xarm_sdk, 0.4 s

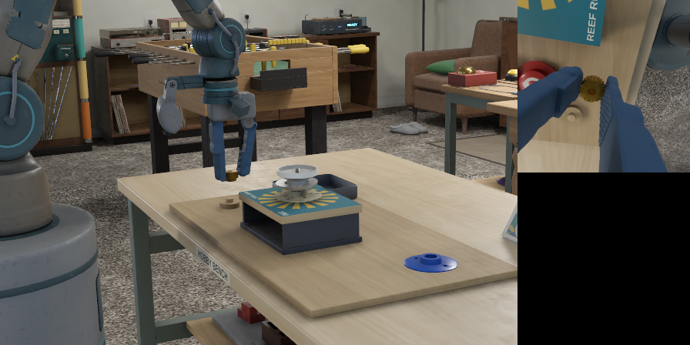R 443 123 108, 0 -1 -100, -99 12 0, 24. Camera -70 -1352 460, 36 91 -22, 93 -37 -4
arm.set_servo_cartesian([442.9, 123.5, 108.3, 179.8, -0.6, -97.0])
arm.set_gripper_position(231)

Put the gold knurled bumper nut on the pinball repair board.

arm.set_servo_cartesian([428.3, 152.0, 45.9, 179.8, -0.1, -114.1])
arm.set_gripper_position(0)
